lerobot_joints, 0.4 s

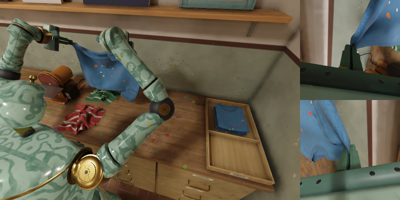R joints 132 39 -65 95 -141 107 -81, 591 -177 456, 85 18 -50, 49 11 87, 4. L joints 127 32 -56 95 107 -121 -2, 587 164 457, 86 -13 -50, -50 7 -87, 2. Torso joints 219. Base. Camera -17 -479 738, 70 22 -68, 29 -96 -1
{"right_j1.pos": 132.3, "right_j2.pos": 39.1, "right_j3.pos": -64.7, "right_j4.pos": 94.8, "right_j5.pos": -140.5, "right_j6.pos": 107.1, "right_j7.pos": -81.0, "right_grip.pos": 3, "left_j1.pos": 126.9, "left_j2.pos": 32.1, "left_j3.pos": -55.6, "left_j4.pos": 94.9, "left_j5.pos": 106.6, "left_j6.pos": -121.2, "left_j7.pos": -2.1, "left_grip.pos": 2, "t1.pos": 218.7, "forward.pos": 0.0, "left.pos": 0.0, "turn_left.pos": 0.0}

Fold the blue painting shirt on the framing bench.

{"right_j1.pos": 132.1, "right_j2.pos": 39.4, "right_j3.pos": -64.5, "right_j4.pos": 94.9, "right_j5.pos": -140.3, "right_j6.pos": 107.0, "right_j7.pos": -81.2, "right_grip.pos": 0, "left_j1.pos": 127.0, "left_j2.pos": 31.8, "left_j3.pos": -55.8, "left_j4.pos": 94.8, "left_j5.pos": 106.6, "left_j6.pos": -121.4, "left_j7.pos": -1.8, "left_grip.pos": 0, "t1.pos": 218.7, "forward.pos": -0.1, "left.pos": -78.3, "turn_left.pos": -0.2}
